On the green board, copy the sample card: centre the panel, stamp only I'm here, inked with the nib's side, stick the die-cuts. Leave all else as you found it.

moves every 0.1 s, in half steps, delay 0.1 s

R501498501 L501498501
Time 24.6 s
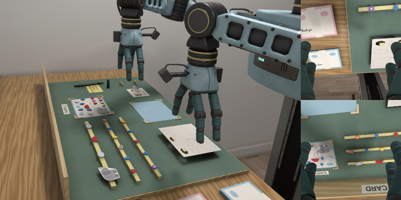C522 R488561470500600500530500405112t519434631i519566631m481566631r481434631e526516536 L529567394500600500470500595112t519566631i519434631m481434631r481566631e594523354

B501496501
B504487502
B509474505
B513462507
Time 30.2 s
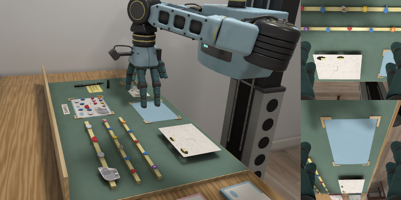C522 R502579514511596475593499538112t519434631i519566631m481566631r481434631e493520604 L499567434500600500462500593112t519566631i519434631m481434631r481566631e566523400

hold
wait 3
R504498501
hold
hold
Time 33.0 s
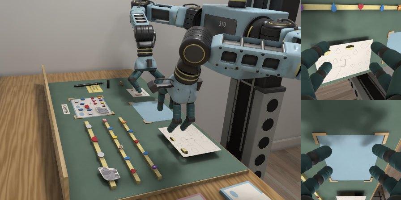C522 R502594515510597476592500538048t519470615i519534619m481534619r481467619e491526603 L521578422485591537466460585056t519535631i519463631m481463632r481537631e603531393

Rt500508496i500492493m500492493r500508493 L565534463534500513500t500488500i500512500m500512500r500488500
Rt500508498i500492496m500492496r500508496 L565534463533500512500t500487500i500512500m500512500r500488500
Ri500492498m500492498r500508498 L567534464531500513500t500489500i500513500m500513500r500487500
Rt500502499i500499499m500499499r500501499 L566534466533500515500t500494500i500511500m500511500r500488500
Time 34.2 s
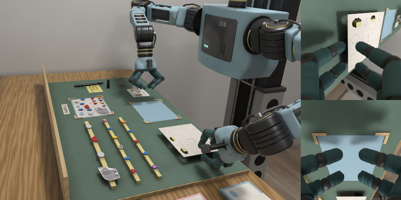C522 R502594515510597476593500538019t519483609i519518609m481518609r481483609e491526603 L544595411470562572477422558013t519514631i519485631m481485631r481515631e625529399

hold
hold
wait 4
R500500503
hold
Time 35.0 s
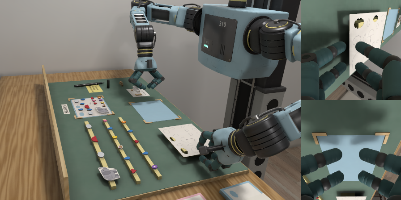C522 R502594515510597476593500538020t519482609i519518609m481518609r481482609e491526603 L544597413470563572477422558013t519514631i519485631m481485631r481515631e625529399

hold
L499504507
L497510511
L496516516
L496516518
L494510524
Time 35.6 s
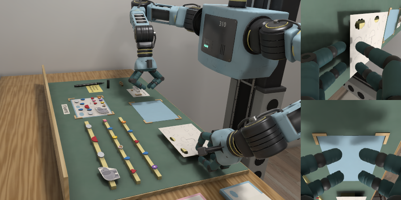C522 R502594515510597476593500538020t519482609i519518609m481518609r481482609e491526603 L544599414470563572476422558013t519514631i519485631m481485631r481515631e624530398

L491504527
L491500527
L492500520
hold
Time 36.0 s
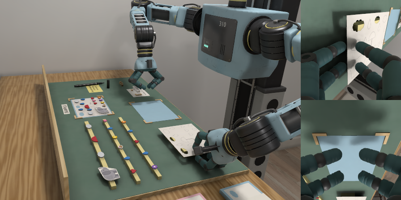C522 R502594515510597476593500538020t519482609i519518609m481518609r481482609e491526603 L542600418470563572476422558013t519514631i519485631m481485631r481515631e623530398

hold
L500498503
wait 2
Lt500494500i500504500m500504500r500495500
hold
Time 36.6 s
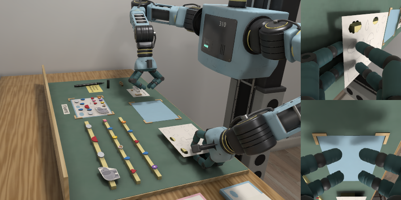C522 R502594515510597476593500538020t519482609i519518609m481518609r481482609e491526603 L541600419470563572477422558011t519513631i519486631m481486631r481514631e623530398

Lt500494500i500504500m500504500r500495500
Lt500494500i500499500m500499500r500495500
Lt500499500i500499500m500499500r500495500
Lr500495500
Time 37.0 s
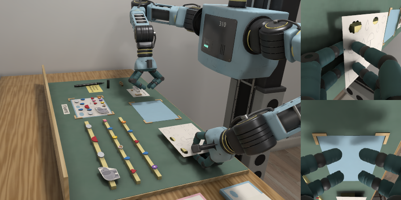C522 R502594515510597476593500538020t519482609i519518609m481518609r481482609e491526603 L541600419470563572477422558004t519507632i519487631m481488631r481509631e623530398

Lt500497499i500503499m500503499r500499499
Lt500493497i500508497m500508497r500495497
L501498501t500491496i500511496m500511496r500492495
L502490504507500501500t500493497r500491496
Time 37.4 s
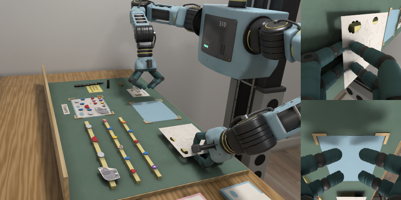C522 R502594515510597476593500538020t519482609i519518609m481518609r481482609e491526603 L541600419470563572477422558001t519505631i519489631m481489630r481506630e623530398

L500478506514500505500r500493497
L497460509529500511500m500508497
L495446514539500517500
L490444531544500517500
